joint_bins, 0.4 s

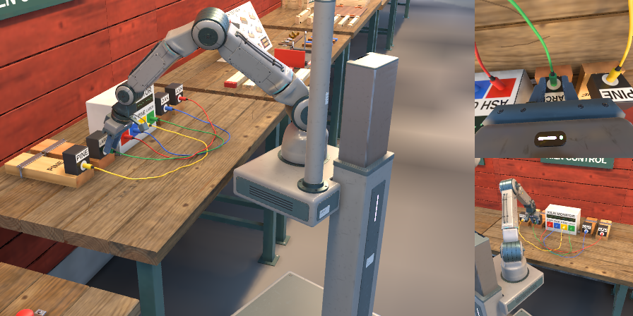R joints -49 44 -20 94 19 21 1, 599 348 76, 39 14 -91, -34 94 0, 32. Torso joints 517. Base. Camera -841 1357 856, 59 -68 -43, -75 -66 0

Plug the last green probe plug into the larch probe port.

109 94 113 152 117 139 137 75 128 128 128 128
